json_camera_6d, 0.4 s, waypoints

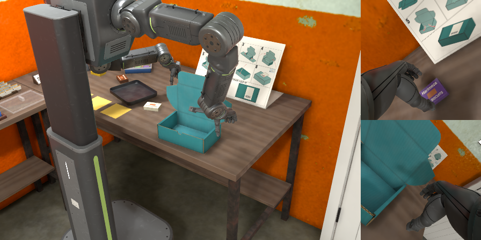R 157 25 1435, 12 77 63, 49 -60 63, 68, tips 12 -1 105, 17 80 105, 3 79 105, -11 80 102, -23 80 90. L -24 -200 1926, 3 86 51, -43 47 -77, 68, tips 12 1 105, 18 -80 105, 3 -79 105, -10 -80 102, -23 -81 89. Base. Camera 879, -3 -86 -51
{"right": {"position": [0.157, 0.025, 1.435], "rotation": [-0.863, -0.230, 0.450, 0.490, -0.598, 0.634], "gripper": 0.068, "thumb": [0.012, -0.001, 0.105], "index": [0.017, 0.080, 0.105], "middle": [0.003, 0.079, 0.105], "ring": [-0.011, 0.080, 0.102], "little": [-0.023, 0.080, 0.090]}, "left": {"position": [-0.024, -0.200, 1.926], "rotation": [0.901, 0.196, -0.388, -0.433, 0.474, -0.766], "gripper": 0.068, "thumb": [0.012, 0.001, 0.105], "index": [0.018, -0.080, 0.105], "middle": [0.003, -0.079, 0.105], "ring": [-0.010, -0.080, 0.102], "little": [-0.023, -0.081, 0.089]}, "base": [0.000, 0.000, 0.000]}

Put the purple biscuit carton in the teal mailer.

{"right": {"position": [0.157, 0.025, 1.435], "rotation": [-0.863, -0.230, 0.450, 0.490, -0.598, 0.634], "gripper": 0.068, "thumb": [0.013, -0.001, 0.105], "index": [0.017, 0.080, 0.105], "middle": [0.003, 0.080, 0.105], "ring": [-0.011, 0.081, 0.102], "little": [-0.023, 0.081, 0.090]}, "left": {"position": [-0.028, -0.179, 1.938], "rotation": [0.904, 0.194, -0.380, -0.426, 0.475, -0.770], "gripper": 0.065, "thumb": [0.012, -0.002, 0.105], "index": [0.018, -0.078, 0.105], "middle": [0.003, -0.078, 0.105], "ring": [-0.010, -0.079, 0.102], "little": [-0.023, -0.080, 0.090]}, "base": [0.000, 0.000, 0.000]}
